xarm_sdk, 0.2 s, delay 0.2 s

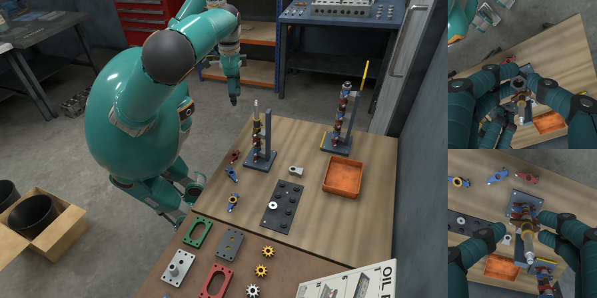R 342 -82 296, 1 1 -100, -4 100 1, 33, tips 0 -26 145, 12 24 147, -12 24 147. L 295 57 371, -2 0 -100, 76 65 -1, 7, tips 0 12 145, 12 -12 146, -12 -14 147. Base. Camera 431 -844 780, -14 72 -68, 99 9 -10
right.set_servo_cartesian([341.7, -81.7, 296.3, 179.3, 0.7, -177.5])
right.set_gripper_position(223)
right.move_thumb(0.0, -26.0, 145.4)
right.move_index(11.5, 24.2, 146.7)
right.move_middle(-11.5, 24.2, 146.7)
left.set_servo_cartesian([294.6, 57.3, 371.2, -179.4, -0.8, 130.4])
left.set_gripper_position(48)
left.move_thumb(0.0, 11.6, 144.7)
left.move_index(11.5, -11.6, 145.7)
left.move_middle(-11.5, -13.5, 147.1)
base.move(0.0, 0.0, 0.0)

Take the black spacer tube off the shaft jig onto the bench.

right.set_servo_cartesian([406.9, -72.4, 279.5, 179.9, 0.2, -199.1])
right.move_thumb(0.0, -26.3, 145.5)
right.move_index(11.5, 23.9, 146.6)
right.move_middle(-11.5, 24.2, 146.5)
left.set_servo_cartesian([294.8, 57.3, 370.8, -179.3, -0.8, 130.4])
left.set_gripper_position(0)
left.move_thumb(0.0, 5.0, 141.9)
left.move_index(11.5, -6.8, 143.8)
left.move_middle(-11.5, -7.8, 145.2)
